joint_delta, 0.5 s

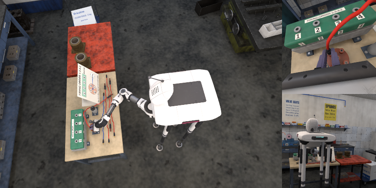R joints 52 74 -88 112 35 -77 64, 854 22 144, 71 -6 -70, -7 -100 1, 15. Torso joints 684. Base. Camera 352 579 2018, -2 -42 -91, -99 12 -3

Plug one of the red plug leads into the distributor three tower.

R500491488495484506500485 B500500500
